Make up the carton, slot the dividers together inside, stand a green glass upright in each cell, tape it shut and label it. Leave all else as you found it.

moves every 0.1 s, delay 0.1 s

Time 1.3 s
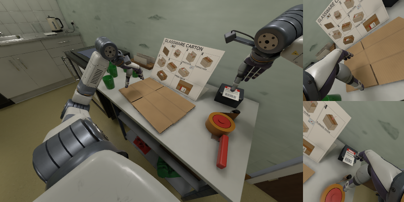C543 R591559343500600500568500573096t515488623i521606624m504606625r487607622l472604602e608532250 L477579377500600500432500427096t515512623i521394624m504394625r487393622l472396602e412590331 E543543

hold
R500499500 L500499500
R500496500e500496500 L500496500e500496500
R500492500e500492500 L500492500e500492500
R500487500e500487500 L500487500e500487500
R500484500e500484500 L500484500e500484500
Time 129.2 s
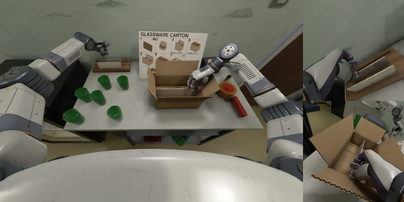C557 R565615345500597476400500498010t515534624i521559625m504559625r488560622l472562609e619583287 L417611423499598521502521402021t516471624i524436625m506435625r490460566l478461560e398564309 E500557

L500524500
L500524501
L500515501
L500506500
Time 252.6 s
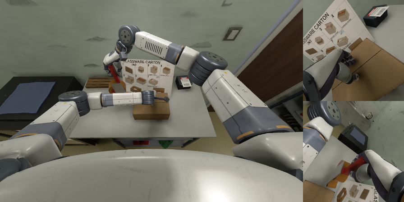C557 R452598359495600500400495500016t514534623i520565625m504567625r488557620l473563609e549560323 L504657352501600500486500401036t515478624i521427625m504427625r488424622l472422609e420593309 E500557

R491544487e497517498
R499545495500500500500e498522497
R504533499500500496500r500501500
R507520500500500492500
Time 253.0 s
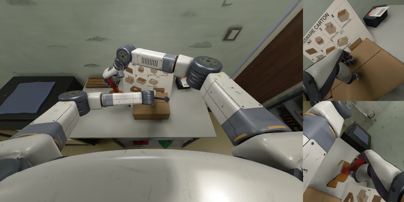C557 R446614352496600500400496500016t514534623i520565625m504567625r488556620l473563609e548564322 L504657352501600500486500401036t515478624i521427625m504426625r488424622l472422609e420593309 E500557

R508507501500500489500e490498499
R509502501500500487500m500484492r500499500e487491500
R510499501500500486500e486487500
R510499501501500486500
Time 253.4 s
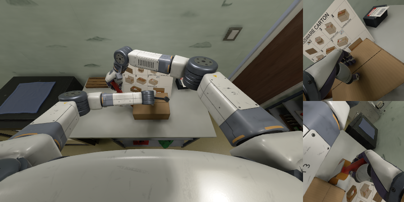C557 R450619351512599500401512500016t514534623i520564625m504566624r487557620l473563609e544564322 L504657352501600500486500401036t515478624i521427625m504427625r488424622l472422609e420593309 E500557

R510499501500500485500t503535482i501480492m501486494r500501500
R510500501500500486500
R509499501500500490500t502533483i500477491
R507500501500500493500t501530485i499474491m501483494r500499500
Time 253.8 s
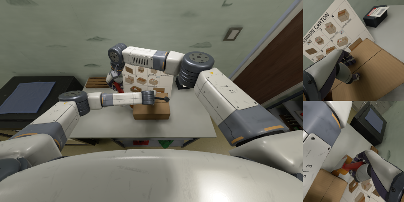C557 R454619351527596500404527500017t516537622i522568625m504569624r487557620l473563609e539559322 L504657352501600500486501401036t516478624i521427625m505426625r488424622l472422609e420593309 E500557

hold
hold
R505499501t501529486i497472490m500481493r500501500
R507492501500500496500
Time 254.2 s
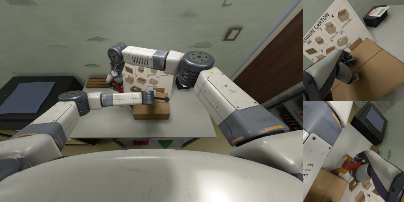C557 R454619351528596500404528500017t516537622i523569626m505569625r488556620l473563609e539559322 L504657352501600500486500401036t516478624i521427625m504426625r488424622l472422609e420593309 E500557

R509483502500500497500
R510477502500500498500r500499500
R511476502500500499500
R512478501499500500500
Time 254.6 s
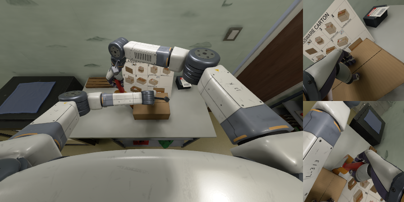C557 R456612351525597501403525500017t516537623i518569625m503568625r487557620l473563609e542557323 L504657352501600500486500401036t516478624i521427625m504426625r488424622l472422609e420593309 E500557

R515480501499501501500i502471490r500501500
R520484501500501504500e525492504
R525488502500500507500e534498503
R529490502500500508500t500529485i498472490r500499500e539502501
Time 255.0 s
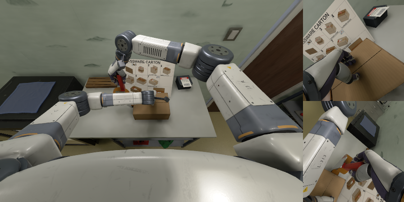C557 R461605351516599501401516500017t516537623i523568626m504569625r487557620l473563609e551555324 L504657352501600500486501401036t516478624i521427625m504426625r488424622l472422609e420593308 E500557

R529492501500500509500e541507498
R527493501500500508500e535507497
R526497501499500507500i496474490r500501500e533509495
R524499502499500507500e530509494
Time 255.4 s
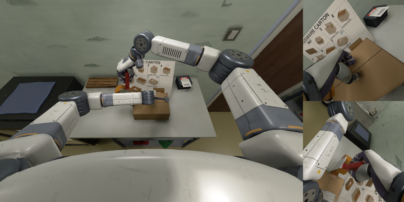C557 R470602352500600501400500500017t516536623i525567626m504568625r487556620l473563609e568558323 L504657352501600500486501401036t516478624i521427625m504426625r488424622l472422609e420593309 E500557

R523501502499500507500
R523500502500500507500t501530485r500499500
R524501501500500506500
R524501501500500505500
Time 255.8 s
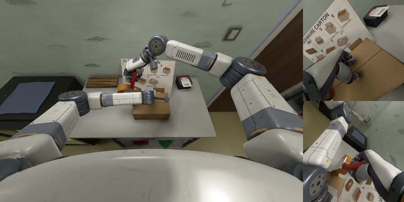C557 R478601351487599500401487500017t515536623i523567626m504568625r487557620l473563609e581563320 L504657352501600500486500401036t516478624i521427625m504426625r488424622l472422609e420593309 E500557

R525502501500500503500t502530485r500501500
R526503502500500502500
R524503501500500501500
R516503501t502531485r500499500
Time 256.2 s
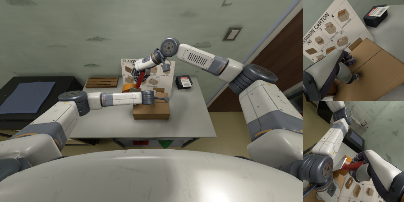C557 R488601352481598501402481500017t515535623i523566625m504567625r487557620l473563609e590567316 L504657352501600500486500401036t516478624i521427625m504426625r488424622l472422609e420593309 E500557

hold
hold
Rr500501500
hold
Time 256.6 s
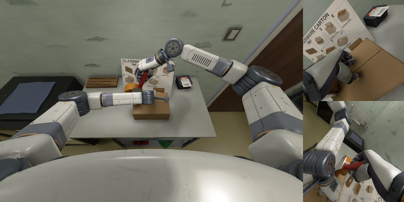C557 R490601352480598501402480500017t515535623i523566625m504567625r487556620l473563609e594568314 L504657352501600500486501401036t516478624i521427625m504426625r488424622l472422609e420593309 E500557

L500502496
Rt503531484m501483492r500499500 L499493492501501501500
L498490479503504500500
L496493463507509498500t500502500e479501490
